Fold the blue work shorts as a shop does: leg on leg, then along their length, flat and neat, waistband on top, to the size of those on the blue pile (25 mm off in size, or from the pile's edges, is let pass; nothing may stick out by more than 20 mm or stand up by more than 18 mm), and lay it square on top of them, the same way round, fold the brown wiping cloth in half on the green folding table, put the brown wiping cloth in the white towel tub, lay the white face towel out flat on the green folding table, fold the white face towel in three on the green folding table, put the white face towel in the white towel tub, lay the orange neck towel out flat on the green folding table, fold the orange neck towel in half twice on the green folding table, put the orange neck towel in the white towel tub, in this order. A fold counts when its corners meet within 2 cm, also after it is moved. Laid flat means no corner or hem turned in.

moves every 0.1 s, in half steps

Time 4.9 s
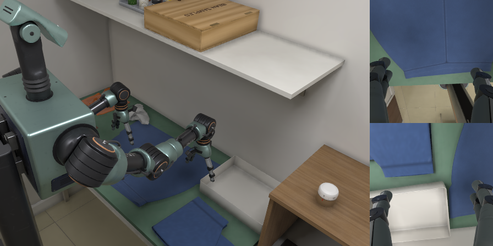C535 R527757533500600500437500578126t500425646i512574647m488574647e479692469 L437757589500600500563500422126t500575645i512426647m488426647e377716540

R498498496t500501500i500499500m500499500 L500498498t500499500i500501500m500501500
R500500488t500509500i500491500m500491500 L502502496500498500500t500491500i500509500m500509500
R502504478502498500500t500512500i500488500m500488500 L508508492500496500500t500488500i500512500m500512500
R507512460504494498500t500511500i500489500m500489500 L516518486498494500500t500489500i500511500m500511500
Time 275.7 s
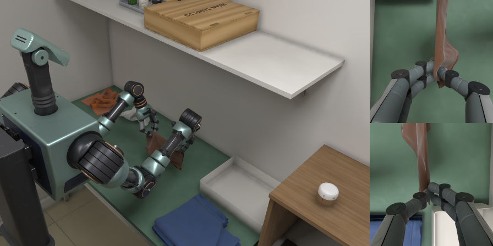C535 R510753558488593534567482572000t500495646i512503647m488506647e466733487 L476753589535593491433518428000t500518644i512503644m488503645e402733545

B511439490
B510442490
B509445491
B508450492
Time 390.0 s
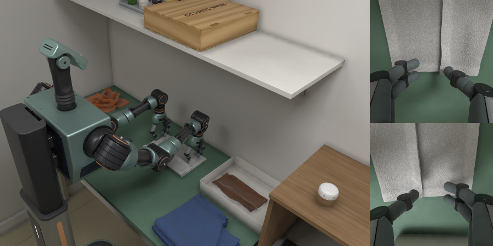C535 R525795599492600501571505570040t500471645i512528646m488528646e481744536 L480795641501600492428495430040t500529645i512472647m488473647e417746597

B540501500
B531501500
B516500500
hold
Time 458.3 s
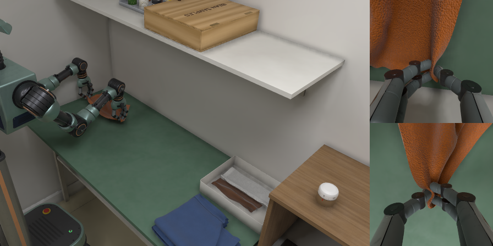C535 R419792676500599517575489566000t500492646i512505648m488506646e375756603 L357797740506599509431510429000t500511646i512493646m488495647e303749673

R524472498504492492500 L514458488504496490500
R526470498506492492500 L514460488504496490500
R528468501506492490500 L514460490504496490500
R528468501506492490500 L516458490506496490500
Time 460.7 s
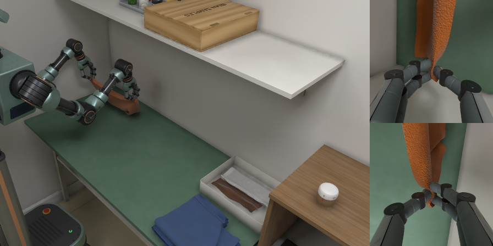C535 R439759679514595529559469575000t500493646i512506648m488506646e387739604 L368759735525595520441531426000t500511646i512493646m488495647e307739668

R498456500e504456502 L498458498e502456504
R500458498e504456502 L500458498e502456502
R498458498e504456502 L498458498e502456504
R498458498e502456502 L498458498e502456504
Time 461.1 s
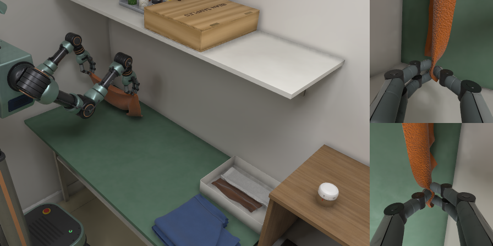C535 R439750679514595528559469575000t500493646i512506648m488506646e387729604 L368750735525595520441531426000t500511646i512493646m488495647e307730668

R498456498e502456502 L498458498e502456504
R500458498e504456500 L498458498e502456502
R500458498e504456502 L498458498e502456502
R498460496e502458500 L498460498e502456502
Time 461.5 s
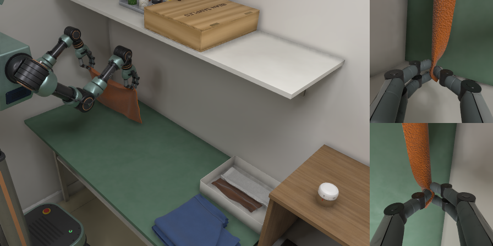C535 R439742679514595529559469575000t500493646i512506648m488506646e387720604 L368742735525595520441531426000t500511646i512493646m488495647e307721668

R498466496e500460498 L498466498e500458502
R498480498e500470500 L498480498e500470502
L498492498
hold
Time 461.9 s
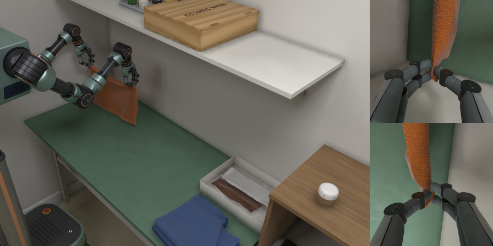C535 R439738679514595528559469575000t500493646i512506648m488506646e387715604 L368738735525595520441531426000t500511646i512493646m488495647e306715667

hold
hold
hold
hold
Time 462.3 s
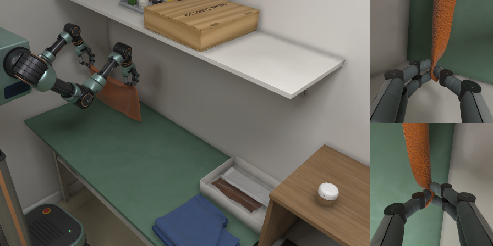C535 R439738679514595529559469575000t500493646i512506648m488506646e387715604 L368738735525595520441531426000t500511646i512493646m488495647e306715667

hold
hold
hold
hold
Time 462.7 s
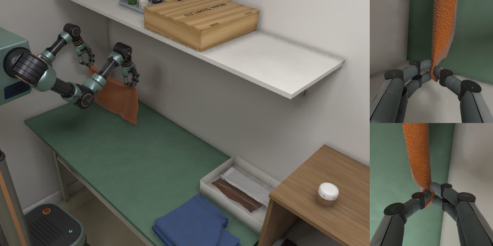C535 R439738679514595529559469575000t500493646i512506648m488506646e387715604 L368738735525595520441531426000t500511646i512493646m488495647e306715667

hold
hold
hold
hold
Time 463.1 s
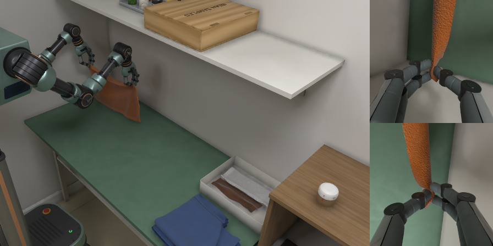C535 R439738679514595529559469575000t500493646i512506648m488506646e387715604 L368738735525595520441531426000t500511646i512493646m488495647e306715667

hold
hold
hold
hold
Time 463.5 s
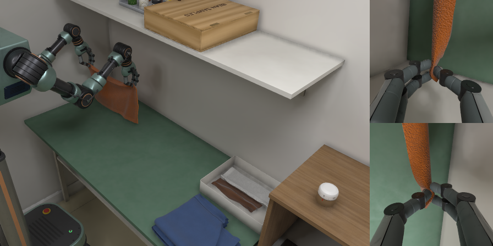C535 R439738679514595529559469575000t500493646i512506648m488506646e387715604 L368738735525595520441531426000t500511646i512493646m488495647e306715667

hold
hold
hold
hold
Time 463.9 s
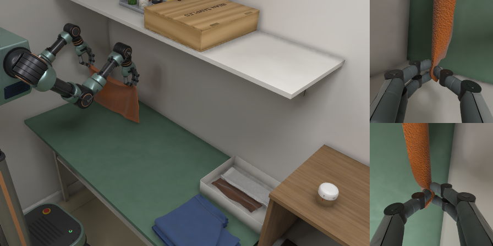C535 R439738679514595529559469575000t500493646i512506648m488506646e387715604 L368738735525595520441531426000t500511646i512493646m488495647e306715667

hold
hold
hold
hold
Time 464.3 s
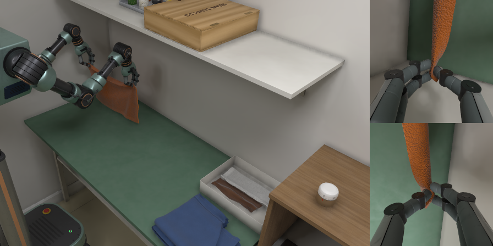C535 R439738679514595529559469575000t500493646i512506648m488506646e387715604 L368738735525595520441531426000t500511646i512493646m488495647e306715667

hold
hold
hold
hold
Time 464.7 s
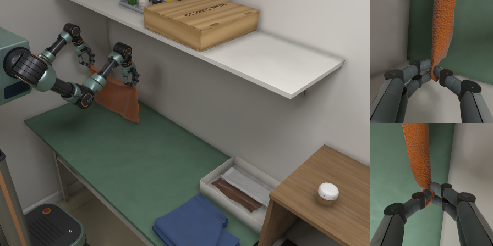C535 R439738679514595529559469575000t500493646i512506648m488506646e387715604 L368738735525595520441531426000t500511646i512493646m488495647e306715667

hold
hold
hold
hold
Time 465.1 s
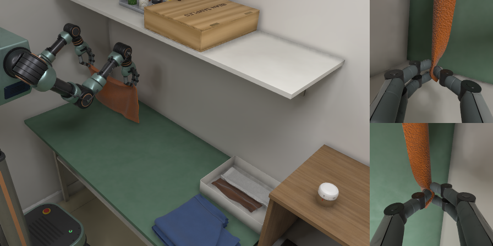C535 R439738679514595529559469575000t500493646i512506648m488506646e387715604 L368738735525595520441531426000t500511646i512493646m488495647e306715667

hold
hold
hold
hold
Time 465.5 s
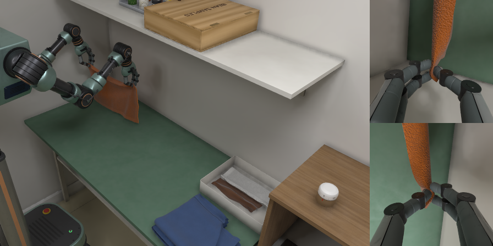C535 R439738679514595529559469575000t500493646i512506648m488506646e387715604 L368738735525595520441531426000t500511646i512493646m488495647e306715667

hold
hold
B500498500
B501492499
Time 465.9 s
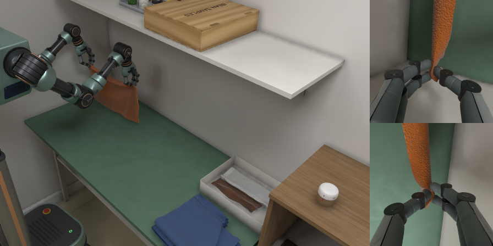C535 R439738679514595528559469575000t500493646i512506648m488506646e387715604 L368738735525595520441531426000t500511646i512493646m488495647e307715667

B502483497
B503473495
B503464494
B504455492
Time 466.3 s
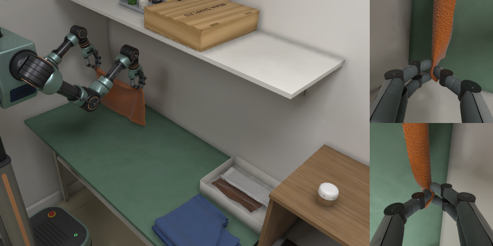C535 R451738670515595528560469574000t500493646i512506648m488506646e397715597 L381738727526595519440531426000t500511646i512493646m488495647e317715661

B505448491
B506442490
B506438489
B506435488
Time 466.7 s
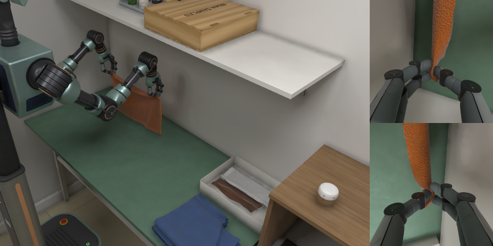C535 R476738651515595528562469572000t500493646i512506648m488506646e418715580 L408738710526595518437531429000t500511646i512493646m488495647e340715647

B506433488
B506434488
B506434488
B506438489
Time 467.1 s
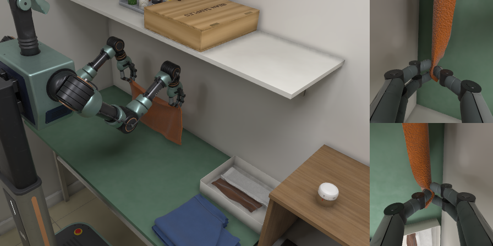C535 R504738628516595527565469569000t500493646i512506648m488506646e443715560 L438738689527595518435531431000t500511646i512493646m488495647e368715629

B505443490
B505448491
B504456492
B503463493
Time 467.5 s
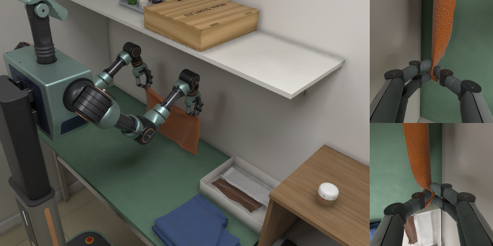C535 R524738610517595527567469567000t500493646i512505648m488506646e462715543 L460738673527595517433531433000t500511646i512493646m488495647e389715615

B503472495
B502481497
B501491499
hold
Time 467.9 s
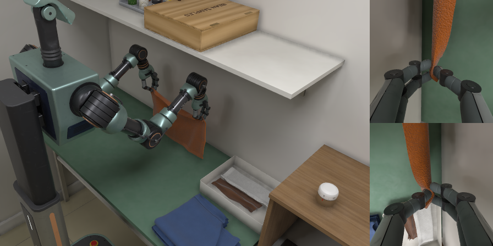C535 R530738604517595527567469567000t500493646i512505648m488506646e469715536 L466738668527595517432531433000t500511646i512493646m488495647e397715609

hold
hold
hold
hold
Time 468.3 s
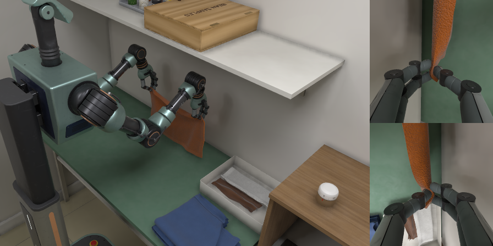C535 R529738605517595527567469567000t500493646i512505648m488506646e469715536 L465738669527595517433531433000t500511646i512493646m488495647e396715609

hold
hold
hold
hold
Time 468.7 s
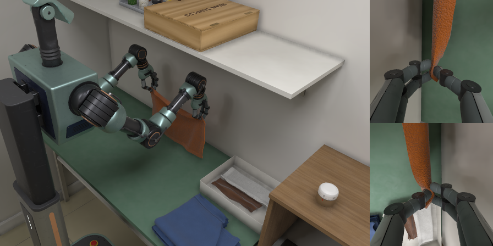C535 R529738605517595527567469567000t500493646i512505648m488506646e469715536 L466738669527595517433531433000t500511646i512493646m488495647e397715609

hold
hold
hold
hold
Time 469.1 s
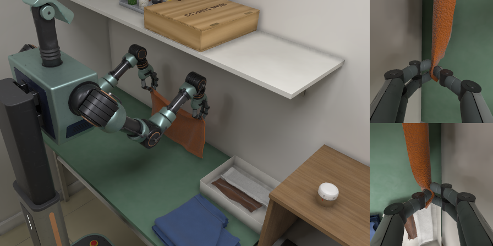C535 R529738605517595527567469567000t500493646i512505648m488506646e469715536 L466738669527595517433531433000t500511646i512493646m488495647e397715609

hold
hold
hold
hold
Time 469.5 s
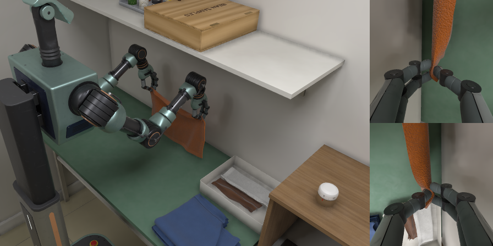C535 R529738605517595527567469567000t500493646i512505648m488506646e469715536 L466738669527595517433531433000t500511646i512493646m488495647e397715609

hold
hold
hold
hold
R496500494 L496500494
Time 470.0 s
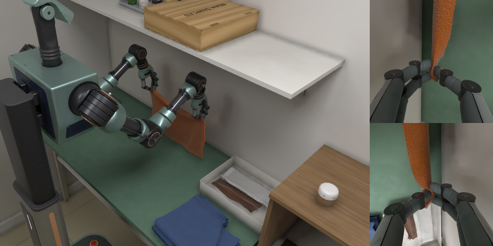C535 R529738605517595527567469567000t500493646i512505648m488506646e469715536 L466738669527595517433531433000t500511646i512493646m488495647e397715609

R492504488 L492504488
R488508480498500502500 L486508482498500502500
R486510476 L482512478498500504500
R482516476498500504500 L480518476498500504500
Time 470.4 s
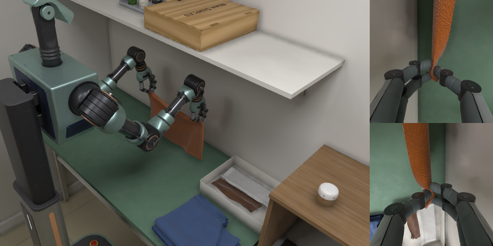C535 R527740602516595526568470567000t500493646i512505648m488506646e467717534 L463740666526595516432530433000t500511646i512493646m488495647e395717606

R478520476496500504500 L478520476498500504500
R476522476 L476522478496500502500
R474524478498500502500 L476524478496500502500
R476524478496500504500 L476524478498500504500
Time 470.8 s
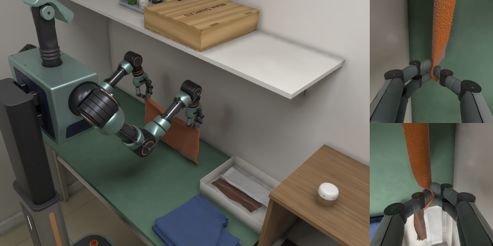C535 R523745597514596524568473568000t500493646i512505648m488506646e463722531 L459745661524596514432527432000t500511646i512493646m488495647e392721602

R478524478 L478524478498500504500
R480526478498500502500 L480526478
R478528478498500502500 L478526478498500502500
R480524480498500502500 L478526480498500502500
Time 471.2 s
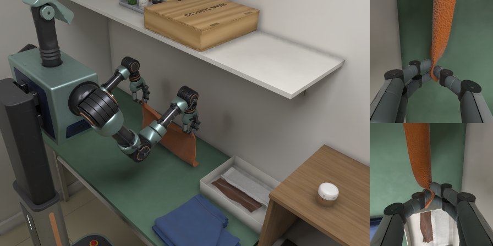C535 R518751592512597522569476569000t500493646i512505648m488506646e459725527 L454751656522597512431524431000t500511646i512493646m488495647e389725597

R478526480498500502500 L478526480498500502500
R478528480498500502500 L478526480498500502500
R480526480498500502500 L480528480498500502500
R480526480498500502500 L480526480498500502500
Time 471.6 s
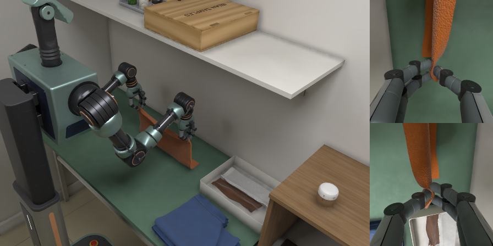C535 R513758587510597520569478569000t500493646i512505648m488506646e455728523 L449759652520597511431522431000t500511646i512493646m488495647e385728593

R480528478498500502500 L480526480498500502500
R480528478 L478528478498502502500
R480526480498500500500 L478526480
R478526480498500502500 L478526480498500502500
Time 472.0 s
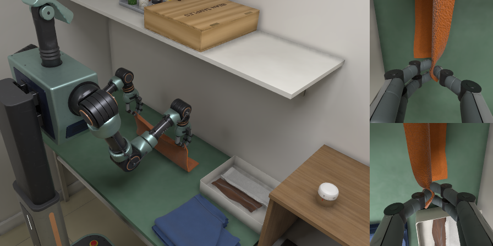C535 R509765583509598519569480569000t500492646i512505648m488506646e450731519 L445765647519598509430520431000t500511646i512493646m488495647e380731588

R478526480 L478528480
R480528480 L480528480
R480528480498500502500 L480526480498500502500
R478528478 L480528478
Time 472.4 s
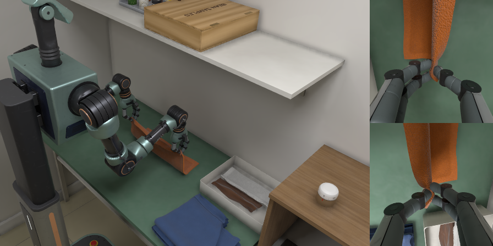C535 R505771579508598518570482569000t500492646i512505648m488506646e446733515 L441771643518598508430518431000t500511646i512493646m488495647e376733584

R478528480 L480528480
R480526480498500500500 L478528480
R480526480 L478526480498500502500
R478526480500500502500 L480526480
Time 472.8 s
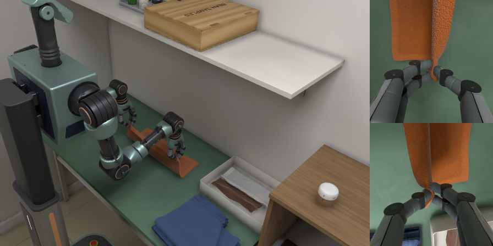C535 R500778575508598517570483570000t500492646i512505648m488506646e441735511 L437778639517598507430517430000t500511646i512493646m488495647e372735579

R478528480 L480528480
R480528480498500502500 L480528478
R480526480 L480526480498500502500
R478528480 L478526480
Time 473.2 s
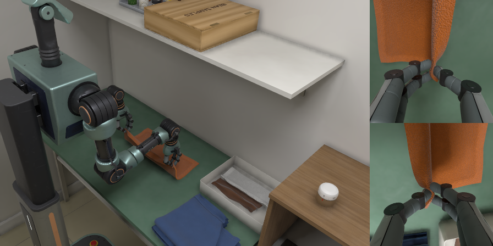C535 R496784570506598516570484570000t500492646i512505648m488506646e436736506 L433784635516599506430516430000t500511646i512493646m488495647e368736575

R480526480498500500500 L478528480
R478526478498500502500 L478528478
R478526478 L480526478498500502500
R478526478 L478526480
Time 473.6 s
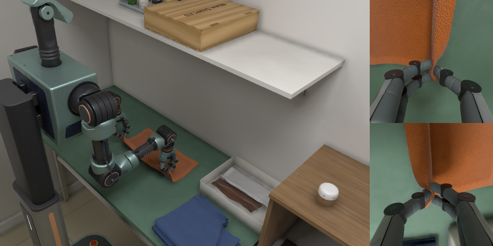C535 R492790566505599515570485570000t500492646i512505648m488506646e432736502 L428790630515599505430514430000t500511646i512493646m488495647e364736571

R480526480500500502500 L478526480
R478526480 L478526478
R478526478 L478524478498500498500
R480522480 L480520480
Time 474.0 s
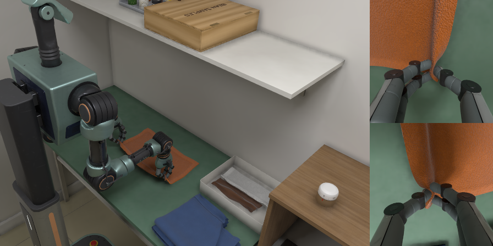C535 R487796562504599515570486570000t500492646i512505648m488506646e428737498 L423796626516599504430514430000t500511646i512493646m488495647e359736567

R482518482502500500500 L482518482
R486512486 L486514486
R490508490 L490510490
R494504494
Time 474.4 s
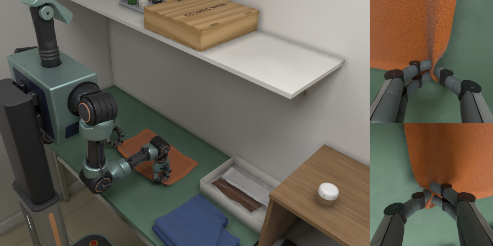C535 R485799559504599516570486570000t500492646i512505648m488506646e425736494 L421799623516599504430514430000t500511646i512493646m488495647e356736564

L496500498
L498498500
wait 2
R498498496500500502500t500518490i500485492m500490495 L498498498t500481490i500512494m500513493
R496498496t500503496i500500497m500502499 L496498496t500495495i500499498m500499497
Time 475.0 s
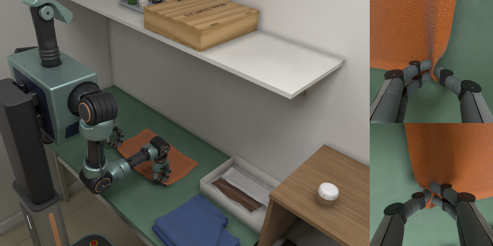C535 R484799559504599516570486570000t500492646i512505648m488506646e425736494 L421799623516599504430514430000t500511646i512493646m488495647e356736564

R496498496t500484499i500518499m500518500 L494498494498502500500t500513499i500483500m500482500
R494498494498500500500t500476500i500525500m500524501 L494498494t500521500i500476501m500476500
R494498494t500475501i500525500m500523501 L494498496t500523501i500477501m500475501
R494498496t500486501i500514500m500513501 L496496494t500513500i500487500m500486500
